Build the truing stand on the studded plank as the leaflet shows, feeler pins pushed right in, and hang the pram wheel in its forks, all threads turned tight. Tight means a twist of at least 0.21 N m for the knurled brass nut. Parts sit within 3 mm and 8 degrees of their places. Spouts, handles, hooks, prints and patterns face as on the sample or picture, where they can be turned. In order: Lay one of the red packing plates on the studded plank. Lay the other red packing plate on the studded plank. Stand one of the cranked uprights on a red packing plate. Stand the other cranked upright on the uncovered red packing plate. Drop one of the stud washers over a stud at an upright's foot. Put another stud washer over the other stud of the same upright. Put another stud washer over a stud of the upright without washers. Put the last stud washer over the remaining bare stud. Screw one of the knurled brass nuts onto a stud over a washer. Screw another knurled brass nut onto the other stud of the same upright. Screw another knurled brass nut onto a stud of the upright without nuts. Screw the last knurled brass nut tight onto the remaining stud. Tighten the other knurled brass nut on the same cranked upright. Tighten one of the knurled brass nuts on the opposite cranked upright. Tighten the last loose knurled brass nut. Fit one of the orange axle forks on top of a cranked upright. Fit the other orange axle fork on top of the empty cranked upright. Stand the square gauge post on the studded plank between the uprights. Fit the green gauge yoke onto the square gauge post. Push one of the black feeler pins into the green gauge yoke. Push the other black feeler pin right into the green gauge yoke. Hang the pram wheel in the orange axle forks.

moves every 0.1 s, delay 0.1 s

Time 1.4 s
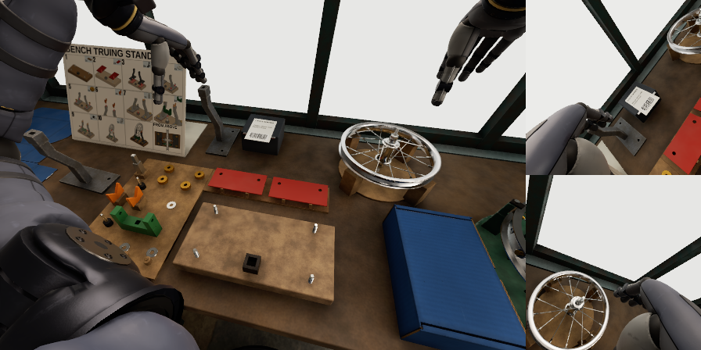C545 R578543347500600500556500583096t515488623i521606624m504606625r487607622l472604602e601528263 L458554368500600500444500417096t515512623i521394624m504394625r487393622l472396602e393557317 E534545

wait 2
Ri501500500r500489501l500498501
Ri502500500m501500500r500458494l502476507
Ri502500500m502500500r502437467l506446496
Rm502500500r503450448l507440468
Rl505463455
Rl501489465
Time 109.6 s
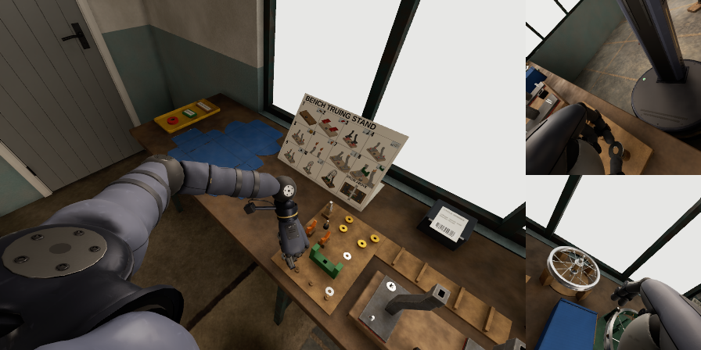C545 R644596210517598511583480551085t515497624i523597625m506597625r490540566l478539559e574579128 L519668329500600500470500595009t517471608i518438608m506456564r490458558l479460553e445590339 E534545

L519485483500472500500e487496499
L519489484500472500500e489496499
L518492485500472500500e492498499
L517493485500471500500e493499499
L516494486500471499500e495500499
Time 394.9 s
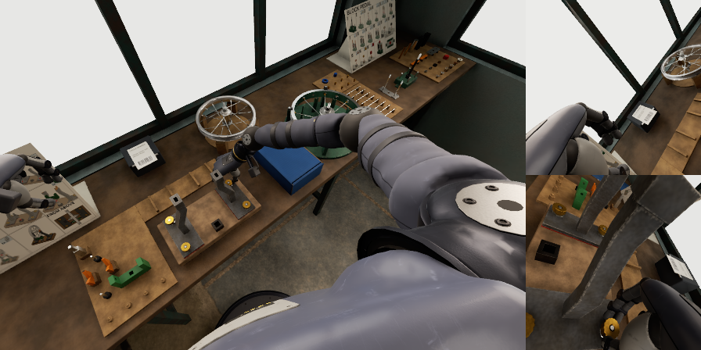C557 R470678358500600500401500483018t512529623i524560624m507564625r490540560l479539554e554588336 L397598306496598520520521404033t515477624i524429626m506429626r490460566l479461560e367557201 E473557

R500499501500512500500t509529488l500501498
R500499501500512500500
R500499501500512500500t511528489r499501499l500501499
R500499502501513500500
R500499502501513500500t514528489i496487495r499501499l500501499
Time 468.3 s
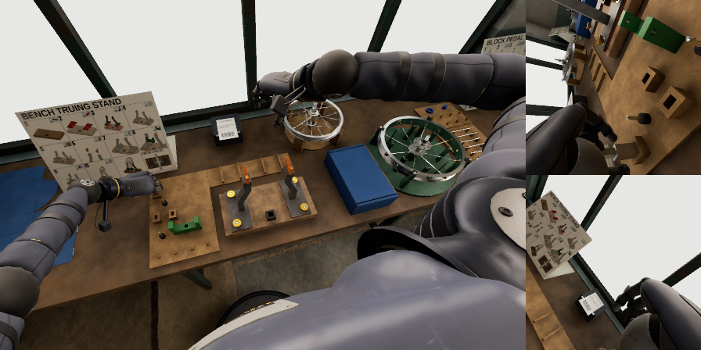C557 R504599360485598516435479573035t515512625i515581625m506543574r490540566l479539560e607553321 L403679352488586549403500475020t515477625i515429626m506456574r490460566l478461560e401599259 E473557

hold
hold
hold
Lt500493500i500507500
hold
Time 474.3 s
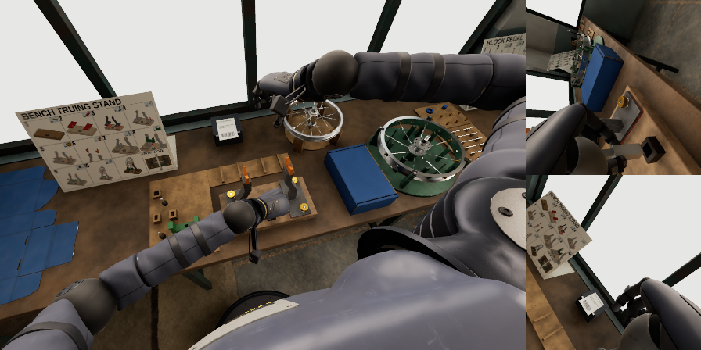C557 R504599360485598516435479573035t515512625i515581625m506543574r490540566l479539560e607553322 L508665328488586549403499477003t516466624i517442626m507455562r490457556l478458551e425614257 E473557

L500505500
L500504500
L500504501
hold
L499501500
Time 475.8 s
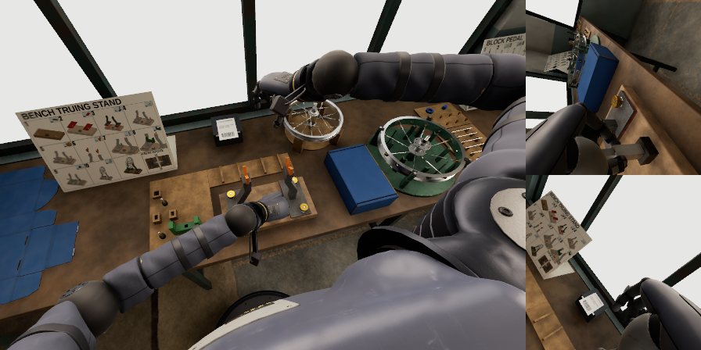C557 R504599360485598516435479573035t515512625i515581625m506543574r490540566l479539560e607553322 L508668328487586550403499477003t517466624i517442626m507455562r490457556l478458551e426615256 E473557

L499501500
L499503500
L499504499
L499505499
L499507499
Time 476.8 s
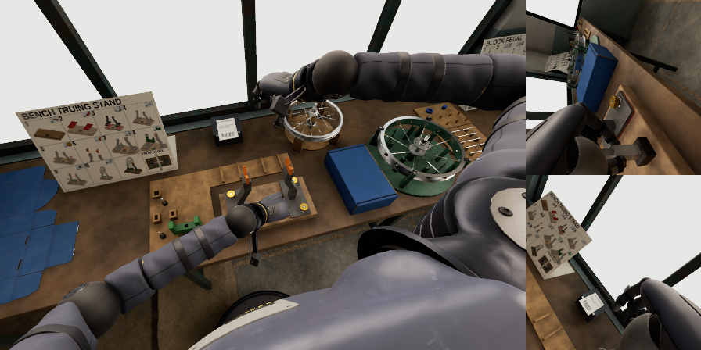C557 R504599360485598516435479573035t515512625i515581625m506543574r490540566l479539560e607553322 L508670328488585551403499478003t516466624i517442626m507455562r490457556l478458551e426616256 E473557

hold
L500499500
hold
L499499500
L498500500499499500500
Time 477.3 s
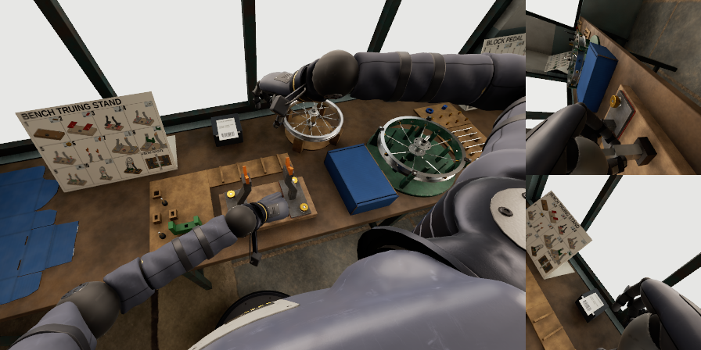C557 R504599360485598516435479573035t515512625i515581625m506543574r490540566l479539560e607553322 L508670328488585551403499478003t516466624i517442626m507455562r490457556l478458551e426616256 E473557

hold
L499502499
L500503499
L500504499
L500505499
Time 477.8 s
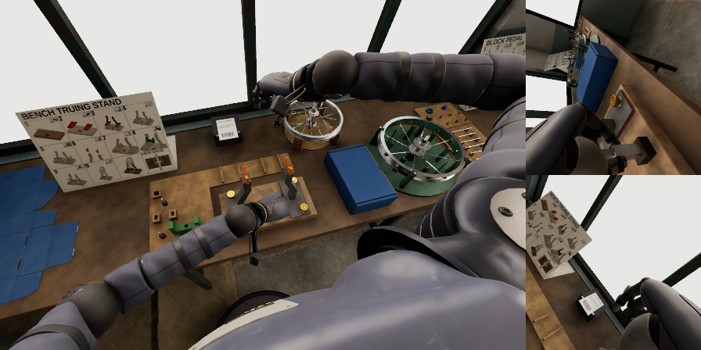C557 R504599360485598516435479573035t515512625i515581625m506543574r490540566l479539560e607553322 L508670328488586550403499477003t516466624i517442626m507455562r490457556l478458551e426616256 E473557

L500506500
L500507500
L499507500
L498508500
L500500501500500500500
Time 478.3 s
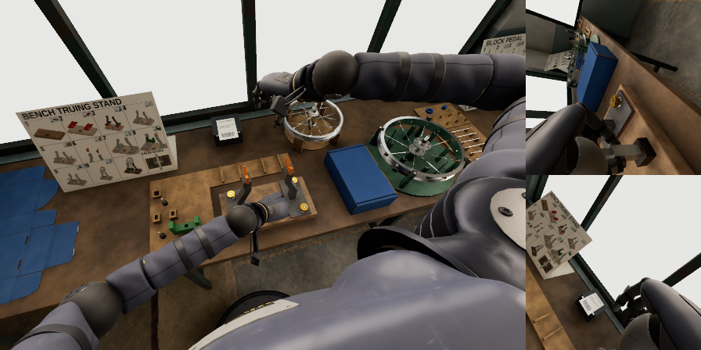C557 R504599360485598516435479573035t515512625i515581625m506543574r490540566l479539560e607553322 L509670329488586550403500477003t515466624i516442626m507455562r490457556l478458551e427616256 E473557

L501500500
hold
hold
hold
hold
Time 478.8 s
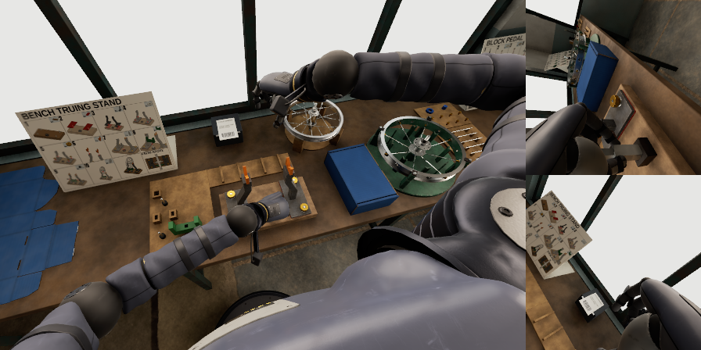C557 R504599360486598516435479573035t515512625i515581625m506543574r490540566l479539560e607553322 L509670329487586550403499477003t516466624i517442626m507455562r490457556l478458551e427616256 E473557

L499507499499501501500
L498511498t506469486i506532484
L497511498t507468485i506533483
L497510499
hold
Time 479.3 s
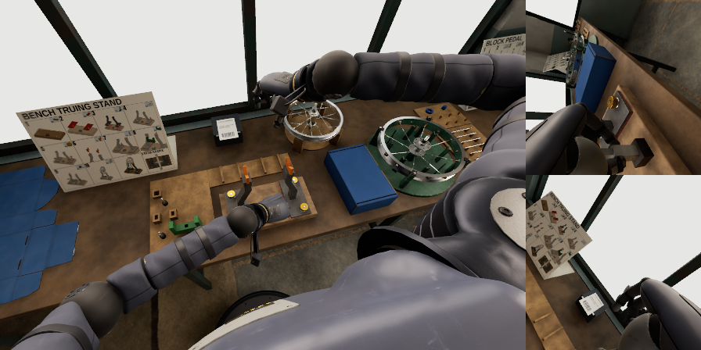C557 R504599360485598516435479573035t515512625i515581625m506543574r490540566l479539560e607553322 L509672328488586550403499478002t515466624i516442626m507455562r490457556l478458551e427616256 E473557

hold
hold
L498509500
L498510500
L498510500
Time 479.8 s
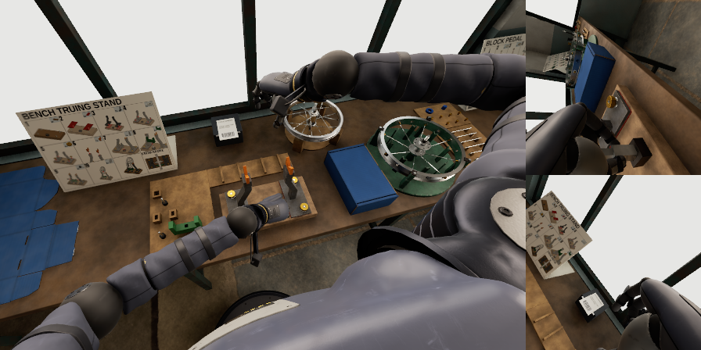C557 R504599360486598516435479573035t515512625i515581625m506543574r490540566l479539560e607553322 L509672329488585550402499478002t515466624i516442626m507455562r490457556l478458551e427616256 E473557

hold
hold
hold
L499509500
L498511500
L498511500
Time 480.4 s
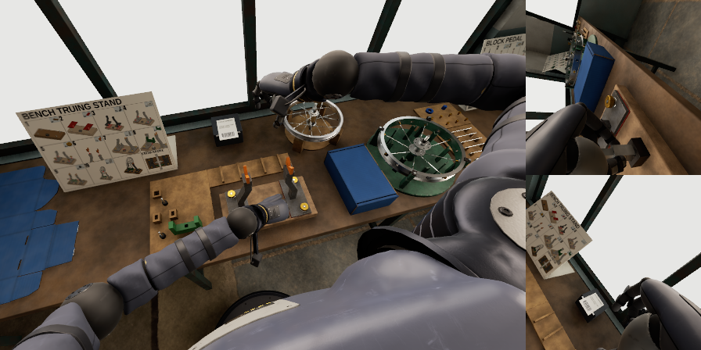C557 R504599360486598516435479573035t515512625i515581625m506543574r490540566l479539560e607553322 L509673329488585550403499478003t515466624i516442626m507455562r490457556l478458551e427616256 E473557

hold
Lt504468485i507533482
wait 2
L499505500t502483494i503518493
L500502500499500501500t501500500i500500501
L500501500t501501500i500499500
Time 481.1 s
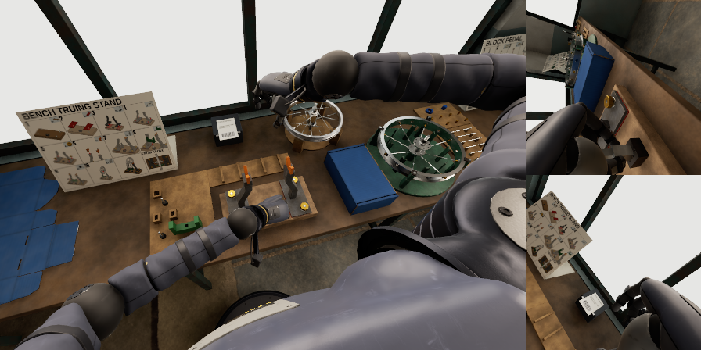C557 R504599360486598516435479573035t515512625i515581625m506543574r490540566l479539560e607553322 L509673329488585550403499478003t514466624i516442626m507455562r490457556l478458551e428617256 E473557

L500500500500501500500t501502500i500498500
L500495500t501503500i500497499
L500487500t500507500i499492499m500500502r500501502l500501501
L500478500t500510500i499489499m500501507r500502506l501502505
L500474500t500507500m500501505r500501504l500501503
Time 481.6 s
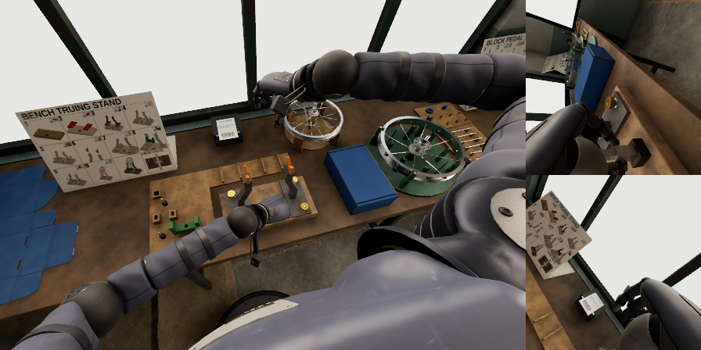C557 R504599360485598516435479573035t515512625i515581625m506543574r490540566l479539560e607553322 L509671328488586550402499479011t515471624i515437626m507455563r490458556l478458551e427616256 E473557

L500481500t500503500i500496500m500501507r500501503l501502505
Lm500500505r500501505l501501504
Lm500500505
Lr500499503
Lr500500502l500500501
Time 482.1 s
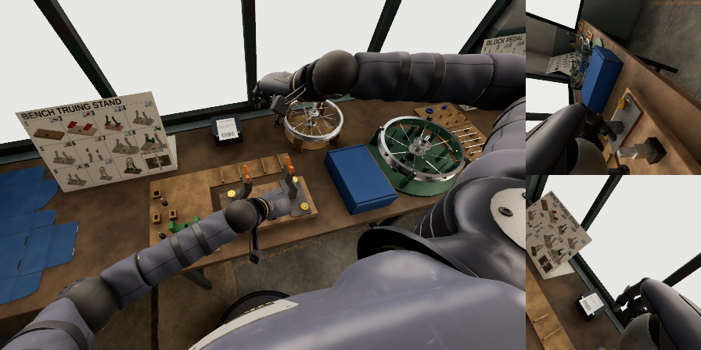C557 R504599360485598516435479573035t515512625i515581625m506543574r490540566l479539560e607553321 L509664328488586550402499478021t515478624i515428625m507457573r490460564l479461558e425614257 E473557

Rt500498500i501504501m500500504 Lr500500501
Rt500490501i503512502m499502521 L500500500
Rt500482500i505516501m498523542
Rt500480498i506518498m500555544
Rt500486497i506512497m501553527
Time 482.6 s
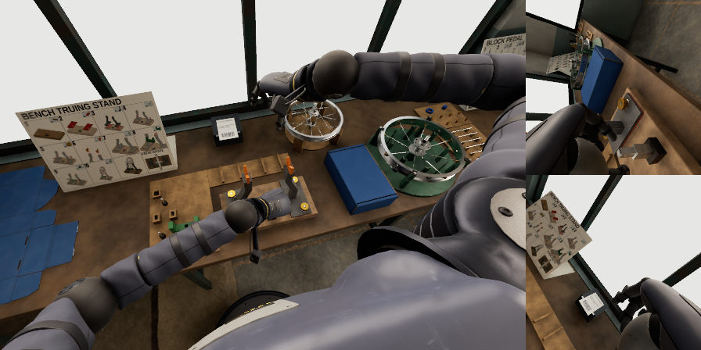C557 R504599360485598516435479573062t515498625i519597627m505555609r490540566l479539560e607553322 L509664328488586550402499478021t515478624i515428625m507457574r490460566l479461559e425614257 E473557

Rm502536508
Rm501517500
hold
hold
hold
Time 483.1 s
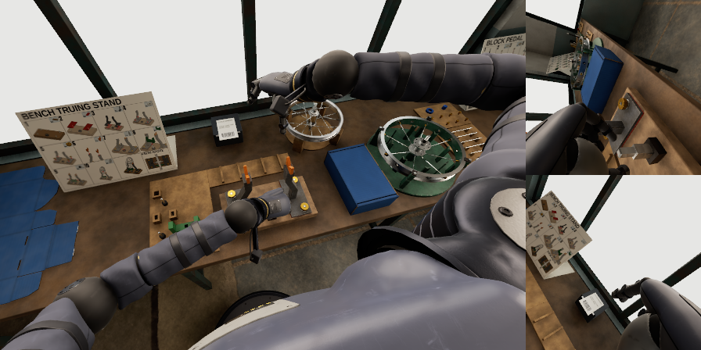C557 R504599360485598516435479573096t515488623i524602625m506606626r490540566l479539560e607553322 L509664328488586550402499478021t515478624i515428625m507457574r490460566l479461559e425614257 E473557

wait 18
Rt500513502i500495500m500493500 L500486501500498499500
Rt500518502i500490500m500488500 L501470501500496498500
Rt500516501m500489500 L501456501500493497500
Rt500512500i500496498m500489500 L500448501499490497500
Rt500512500i500493499m500488500 L500443501499488496500
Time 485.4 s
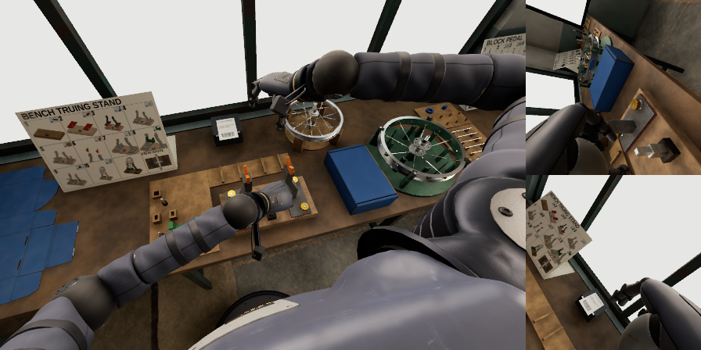C557 R504599360485598516435479573075t515504625i523592626m506596626r490540566l479539560e607553321 L509653328487586549404501473021t515478624i515428625m507457574r490460566l479461559e424613258 E473557

Rt500513500i500489500m500488500 L499442501499487495500
Rt500510500i500488500m500488500 L493444499499486494500
Rt500502500i500488500m500489500 L486445498499485494500
Rt500502500i500495500m500495500 L476451496499484493500
Ri500495500m500496500 L467457494498483493500
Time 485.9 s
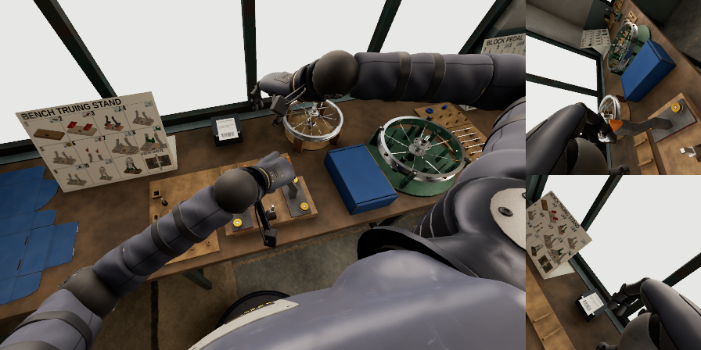C557 R504599360485598516435479573044t515519624i523578626m506577626r490540566l479539560e607553321 L506623328484588544414510450021t515478624i515428625m507457574r490460566l479461559e427611262 E473557

Rt500504499i500498499m500498499l500500499 L457466493498482493500
R498499499t500501500i500498500m500498500l500499500 L451474492499482493500
R493493495500501500500t500504499i500497499m500497499l500500499 L447482490498481493500
R484489490500502500500t500499500i500500501m500500501l501500500 L445486490498481493500e474501480
R473501484500503500500m500501500 L444488490498481493500
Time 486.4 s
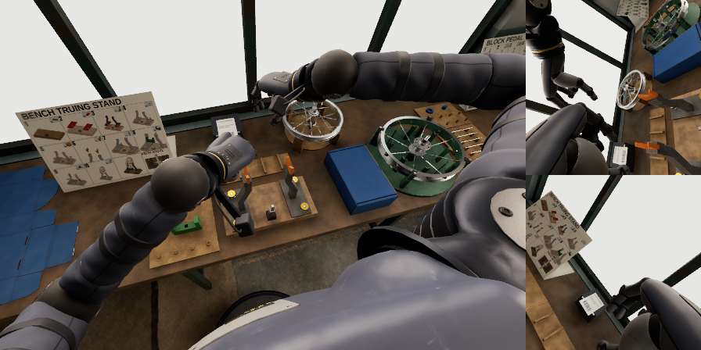C557 R503598360485598516436479573036t515521624i523573625m506573625r490540566l478539559e606553322 L484606324484592536436519425021t515478624i515428625m507457574r490460566l479461559e418612257 E473557

R464517479500505500500i500501500m500501500 L444490490498481492500
R461529477500506500500 L444492490498482492500
R462533477500506500500 L443492491499482493500
R463535478500507499500e446527522 L444494490499482493500
R464534478500507500500e445526517 L445495489498482493500
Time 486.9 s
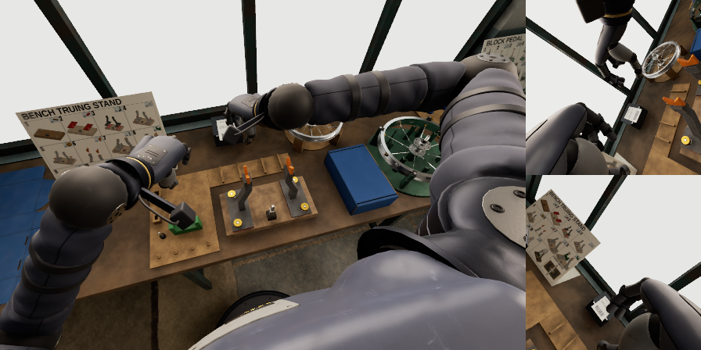C557 R486607349487598517442479579038t515521624i523573625m506573625r490540566l479539559e587562335 L454601318487595529468523408021t515478624i515428625m507457574r490460566l479461559e406612244 E473557

R464534478500508500500 L444496489498483494500
R464535478500508500500 L443498489499485494500
R464535478500508500500 L444499489499486494500
R464534478500508500500e446530494 L444499489499486495500
R464534478500508500500e447528489 L444499490499487495500
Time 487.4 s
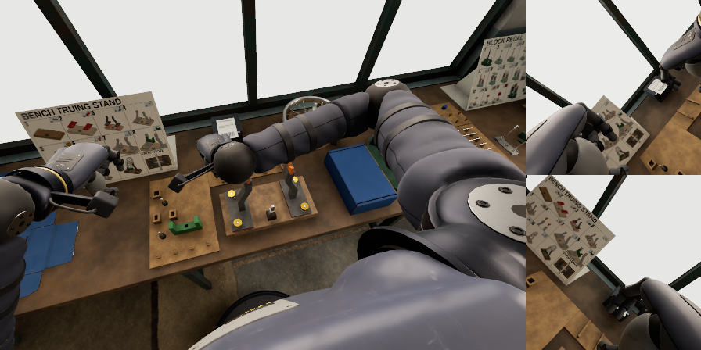C557 R466626338490598518454479586038t515520624i523573625m506573625r490540566l479539559e557578340 L425599312491597523500523403021t515478624i515428625m507457574r490460566l479461559e395611228 E473557

R465535478500508499500e449528484 L446500490499489496500
R466536479500508500500e453527480 L453500491499491497500
R467537480501507500500e457526477 L463500493499494498500
R470540482500506500500e462525474 L480500496500497499500
R474543484500506500500e467524472
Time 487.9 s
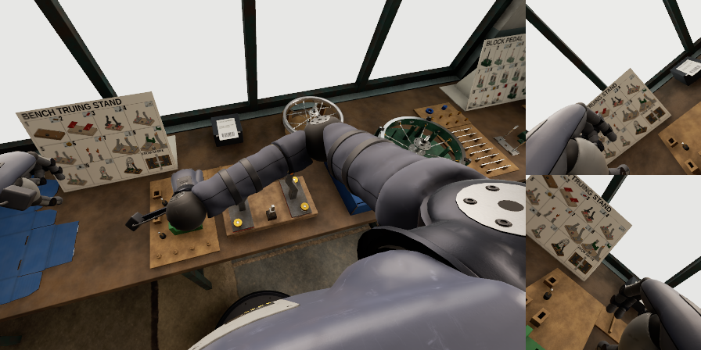C557 R448645327493598519467479592038t515520624i523573625m506573625r490540566l479539559e531592331 L399599308495598520519520404021t515478624i515428625m507457574r490460566l479461559e389607215 E473557

R480547487500506500500e474522472 L501500500
R485548490500505501500e479521473
R491543494500503501500e487517478
R496533498e493512484
R500519500500501500500
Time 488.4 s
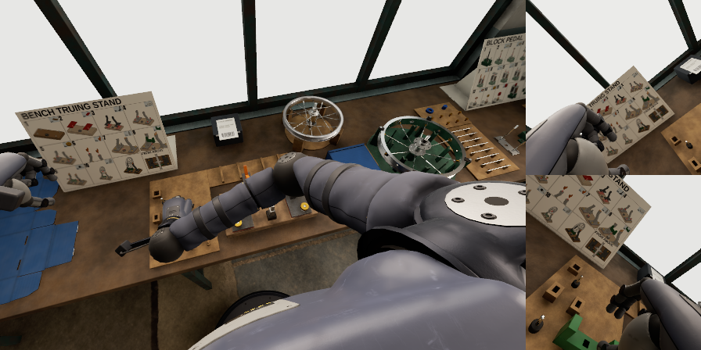C557 R437668320495598520476480595038t515520624i523573625m506573625r490540566l479539559e518604317 L397599307494598520520521404021t515478624i515428625m507457574r490460566l479461559e389607214 E473557

hold
hold
R500499500
R500501500
R500509499
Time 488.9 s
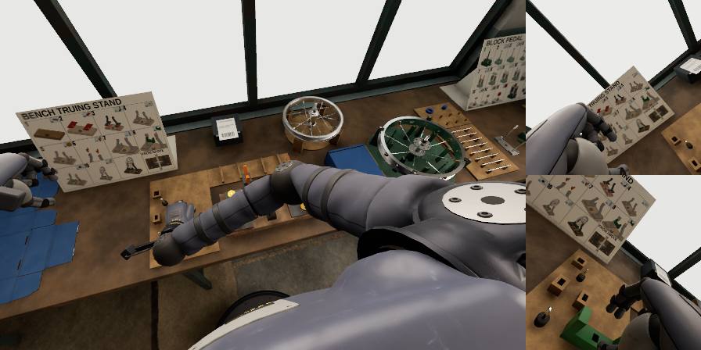C557 R437674320495598520477479595038t515520624i523573625m506573625r490540566l479539559e517605314 L397599307494598520520521404021t515478624i515428625m507457574r490460566l479461559e389607214 E473557

R501518498
R501522499
R501521500
R501515500e501509489
R501510499e503509490
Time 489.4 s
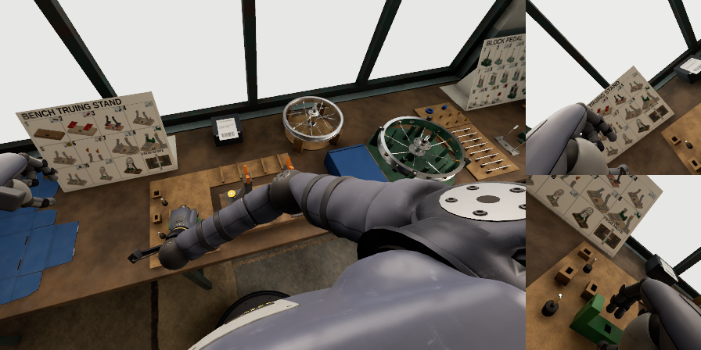C557 R438683320495598520477480595038t515520624i523573625m506573625r490540566l479539559e517609311 L397599307494598520520521404021t515478624i515428625m507457574r490460566l479461559e389607214 E473557

R500504500e501505495
R501503500
hold
hold
Rt500503500i500497500m500496500
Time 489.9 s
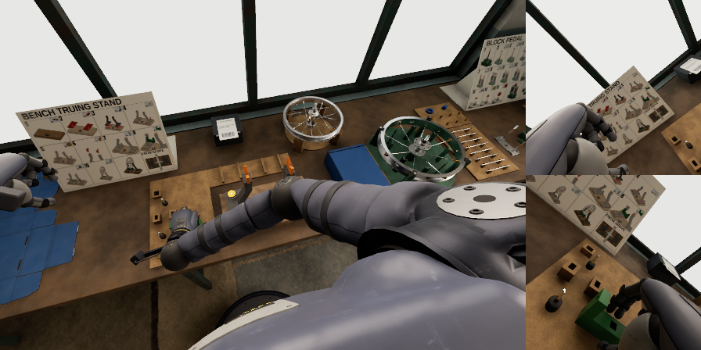C557 R438685320495598520477480595038t515520624i523573625m506573625r490540566l479539559e517611308 L397599307494598520520521404021t515478624i515428625m507457574r490460566l479461559e389607213 E473557

Rt500504500i500496500m500495500
Rt500504500i500496500m500495500
Rt500504500i500496500m500495500
Ri500496500m500495500
Rt500503500i500496500m500495500
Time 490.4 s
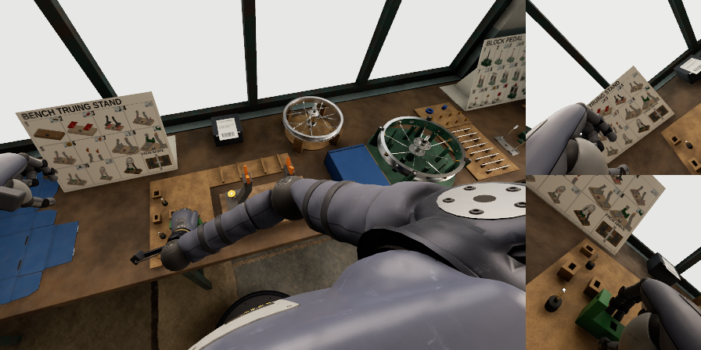C557 R438685320495598520477480595027t515525624i523568625m506567625r490540566l479539559e517611308 L397599307494598520520521404021t515478624i515428625m507457574r490460566l479461559e389607213 E473557

Rt500503500i500496500m500501500
Rt500503500i500496500m500502500
Rt501500500i500501500m500499500
Rt501505499i500498499m500495499r500500499l500500499
Rt501511497i499495498m500492498r500500497l500500497
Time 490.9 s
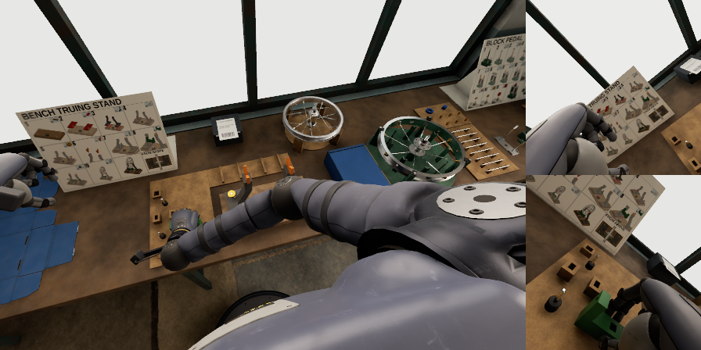C557 R438685320495598520477480595023t515527624i524565625m506565625r490540566l479539559e517611308 L397599307494598520520521404021t515478624i515428625m507457574r490460566l479461559e389607214 E473557

Rt501513496i499493498m500493497
Rr500500497l501500497
Rt501513497m500493498r500500497
Rl501501498
Rr500500497l500500498
hold
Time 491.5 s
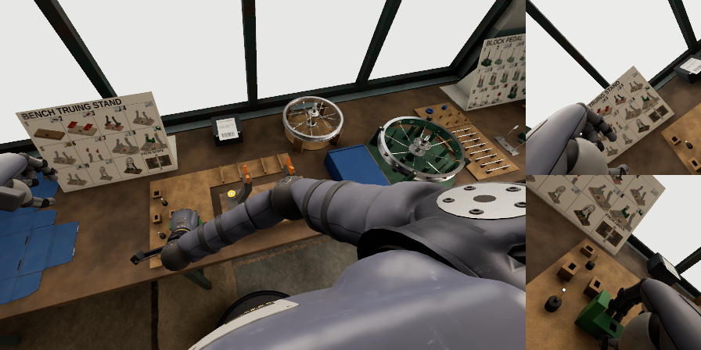C557 R438685320495598520477480595020t516529624i523564625m507563625r490540561l479540555e517611308 L397599307494598520520521404021t515478624i515428625m507457574r490460566l479461559e389607214 E473557

R500498500t500513496r500501497l500500498
R500490500
R500481500
R500476500m499493497r499501499l500501499
R501476500
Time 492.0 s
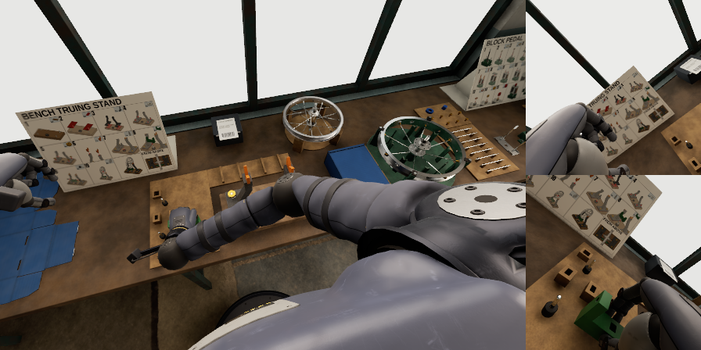C557 R438680320495598520477480595020t515529624i523564625m507563626r490541558l479540552e518610310 L397599307494598520520521404021t515478624i515428625m507457574r490460566l479461559e389607213 E473557

R501485500
R500494500r500501499l500501499
hold
hold
R500497500r500502499 L500497500
R500491500e498490501 L500491500e500492502
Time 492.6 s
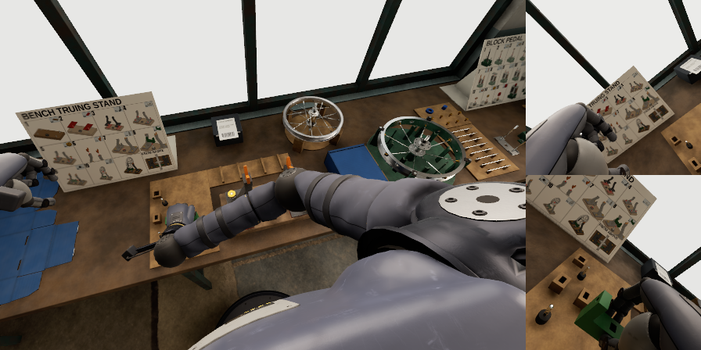C557 R438675320495598520477480595020t515529624i523564625m506563625r490542556l478542551e519609312 L397599307494598520520521404021t515478624i515428625m507457574r490460566l479461559e389607213 E473557

R500482500e498481501 L500483500e500483501
R500475500e499477501 L501476499e499477502
R501474499e500478501 L501474499e498477503
R501476500e500479501 L501476499e499478503
R501479500e500480500 L500479500e500479501
